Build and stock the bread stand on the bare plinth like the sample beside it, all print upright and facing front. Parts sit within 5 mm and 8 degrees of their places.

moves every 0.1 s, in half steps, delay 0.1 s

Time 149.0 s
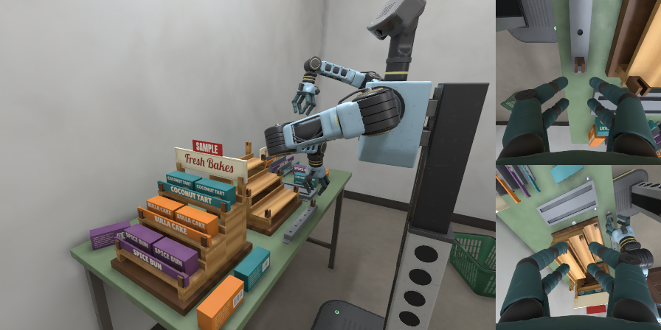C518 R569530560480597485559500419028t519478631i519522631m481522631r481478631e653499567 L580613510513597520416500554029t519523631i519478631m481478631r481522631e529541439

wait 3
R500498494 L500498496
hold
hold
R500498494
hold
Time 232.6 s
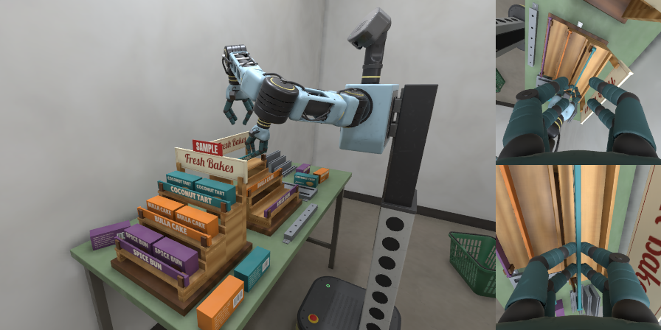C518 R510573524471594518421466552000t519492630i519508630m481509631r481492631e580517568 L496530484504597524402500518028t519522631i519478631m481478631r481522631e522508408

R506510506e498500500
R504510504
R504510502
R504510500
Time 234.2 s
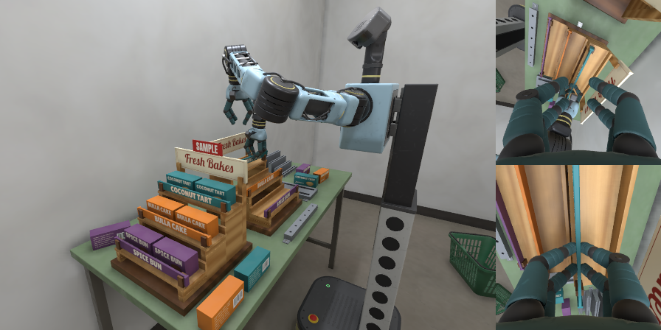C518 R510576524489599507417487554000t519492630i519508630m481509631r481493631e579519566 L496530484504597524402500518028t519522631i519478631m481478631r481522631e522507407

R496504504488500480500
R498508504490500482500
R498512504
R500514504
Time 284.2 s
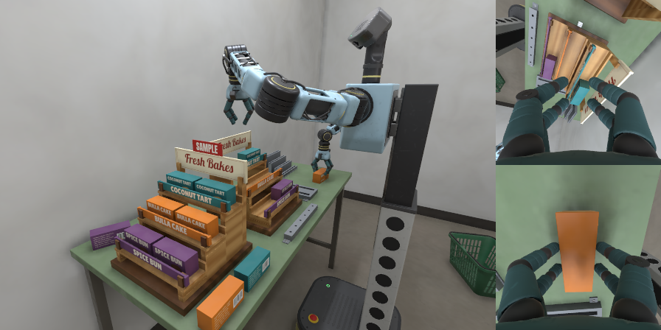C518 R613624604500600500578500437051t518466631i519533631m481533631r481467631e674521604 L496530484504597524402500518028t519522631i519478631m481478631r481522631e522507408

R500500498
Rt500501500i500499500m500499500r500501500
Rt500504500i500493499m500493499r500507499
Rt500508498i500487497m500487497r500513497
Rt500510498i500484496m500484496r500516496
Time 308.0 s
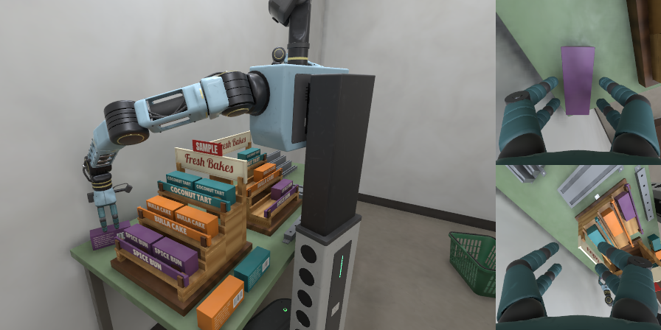C518 R527519571477597492535500406054t518465631i519535631m481534631r481465631e608496558 L378619446500600500554500416055t519536631i519465631m481464631r481536631e429523406

L502528498t500496499i500506499m500507499r500493499
Lt501500500i500499500m500499500r500501500
Lt500500501
Lt500495500i500505500m500505500r500496500
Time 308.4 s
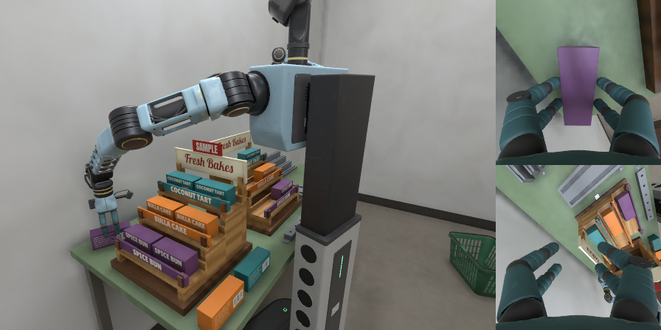C518 R527519571477597492535500406054t518465631i519535631m481534631r481465631e608496558 L378623446500600500554500416050t519534631i519467631m481467631r481532631e429525407

Lt500495500i500505500m500505500r500495500
Lt500495499
Lt500499500i500501500m500501500r500499500
Lt500495499i500507499m500507499r500493499
Lt500492499i500513498m500513498r500487498
Lt500490498i500516497m500516497r500484497
Lr500485497
hold
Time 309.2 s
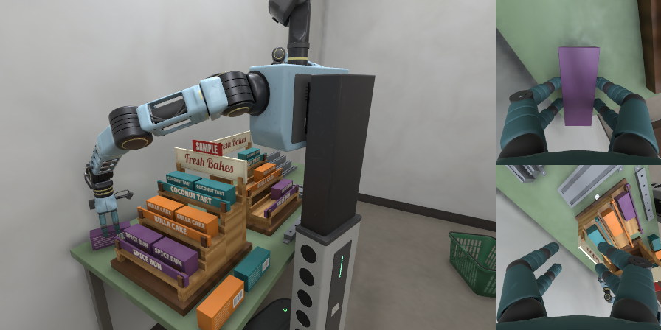C518 R527519571477597492535500406054t518465631i519535631m481534631r481465631e608496558 L378623446500600500554500416042t519529631i519471631m481471631r481529631e429525407

hold
L502484500m500513497
L502466500500502500500
L502440500500510502500
L502418498502522502500
L504394500502536502500
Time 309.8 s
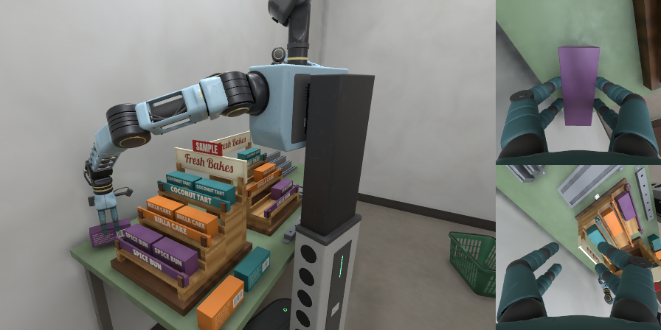C518 R527519571477597492535500406054t518465631i519535631m481534631r481465631e608496558 L378618446500600500552500414042t519529631i519471631m481471631r481529631e429521403

L506376502504548504500
L508364504504556504500
L512358506502560504500
L516358508502562506500
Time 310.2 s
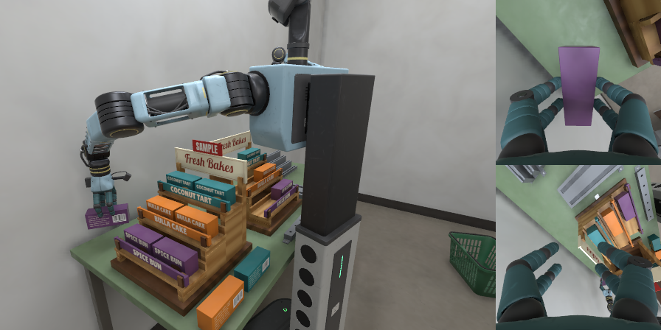C518 R527519571477597492535500406054t518465631i519535631m481534631r481465631e608496558 L379601447498600502532503405042t519529631i519471631m481471631r481529631e430515395

L520360512502564506500
L526364516502566506500
L532368522502568506500
L542376528500570508500
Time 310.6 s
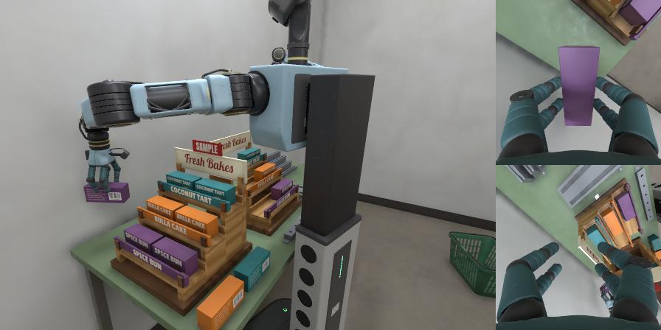C518 R527519571477597492535500406054t518465631i519535631m481534631r481465631e608496558 L382576449495600505492505400042t519529631i519471631m481471631r481529631e432508387

L550386536500572508500
L566400544500574510500
Re498500500 L578416552500574510500e500482500
L592432558498572510500e496484506
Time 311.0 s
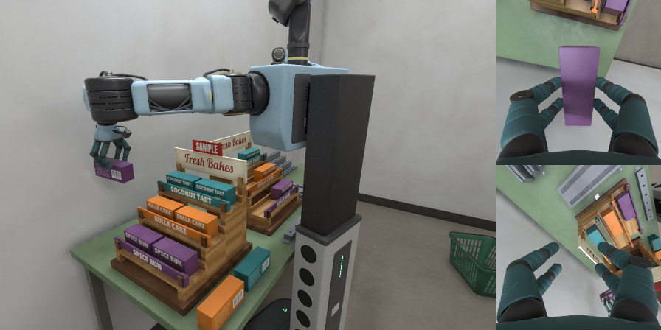C518 R527519571477597492535500406054t518465631i519535631m481534631r481465631e608496558 L388560454493599507458503409042t519529631i519471631m481471631r481529631e433506385

L602444562498572510500e494486514
L608446560498570510500e492488518
L610444556498570510500e490490520
L612434549498568510500e490484524
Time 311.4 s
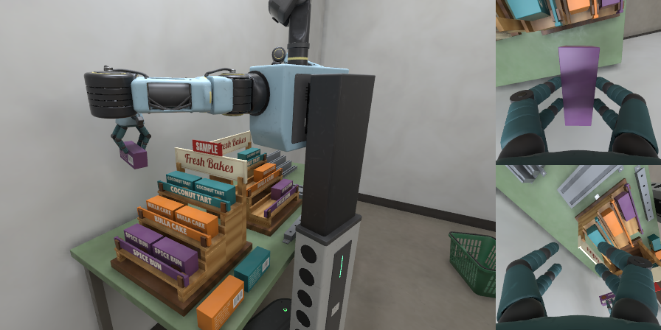C518 R527519571477597492535500406054t518465631i519535631m481534631r481465631e608496558 L404550464490599510426499433042t519529631i519471631m481471631r481529631e433503385

L612426543498566510500
L612420539496564510500
L616420539496562510500
L618424543496560510500
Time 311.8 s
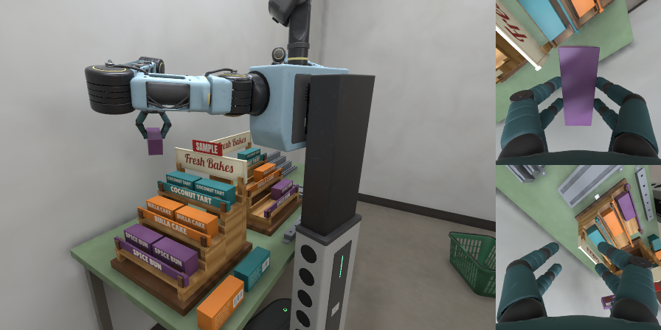C518 R527519571477597492535500406054t518465631i519535631m481534631r481465631e608496558 L421539471487598513407493464042t519529631i519471631m481471631r481529631e431501389

L620430547496556510500
L616440547496548508500
L606450546498540506500e490460582
L586460538498530504500
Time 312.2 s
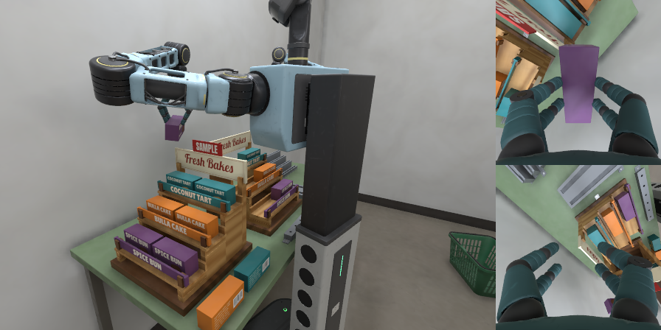C518 R527519571477597492535500406054t518465631i519535631m481534631r481465631e608496558 L439527479485598515401486494042t519529631i519471631m481471631r481529631e428496400

L564468528500520502500
L540478516
R500498496
L508494502500502500500
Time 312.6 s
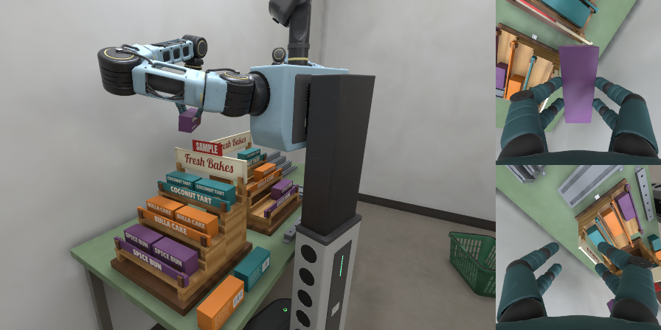C518 R528519571477597492535500406054t518465631i519535631m481534631r481465631e608496558 L451522484485598516402484508042t519529631i519471631m481471631r481529631e428491410

hold
L502498498
hold
hold
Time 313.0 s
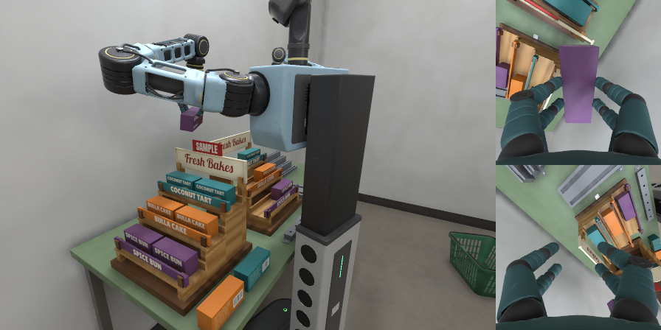C518 R527519571477597492535500406054t518465631i519535631m481534631r481465631e608496558 L452521485485598516402484509042t519529631i519471631m481471631r481529631e428490411

hold
L500500496
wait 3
B499499500
B495496503
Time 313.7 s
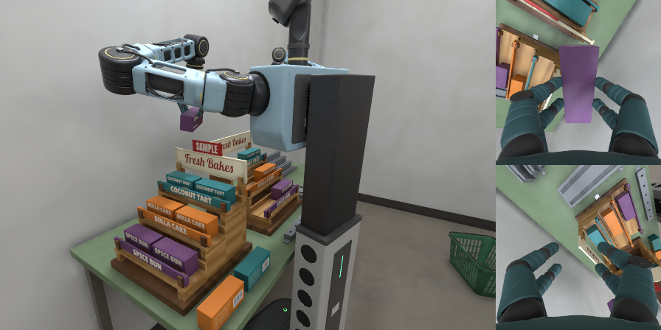C518 R527519571477597492535500406054t518465631i519535631m481534631r481465631e608496558 L452522485485598516402484509042t519529631i519471631m481471631r481529631e428490411

B487490508
B477483514
B469476520
B462470524
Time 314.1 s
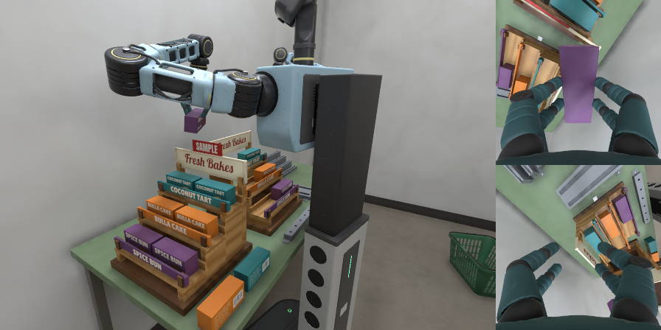C518 R531519569478597491537500407054t518465631i519535631m481534631r481465631e612496558 L458522480485598515401484506042t519529631i519471631m481471631r481529631e435490406

B456466528
B452462530
B450460532
B449460533
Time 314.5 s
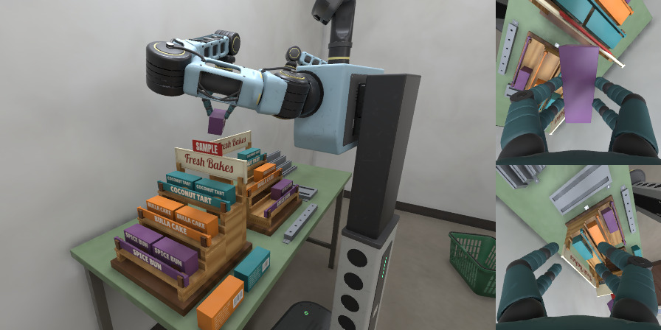C518 R546519563478597489545500411054t518465631i519535631m481534631r481465631e626496559 L481522468484598514401484497042t519529631i519471631m481471631r481529631e462490393

L502498500 B450461532
B453463530
B457466527
B463471524
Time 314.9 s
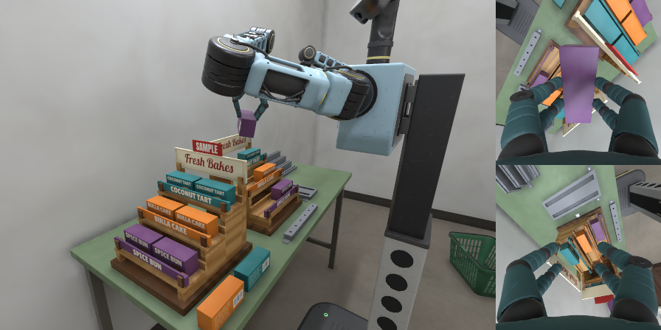C518 R562519558479597487554500416054t518465631i519535631m481534631r481465631e641496562 L506521457482598512402484488042t519529631i519471631m481471631r481529631e494490381

B470477519
B479484514
B488490508
hold
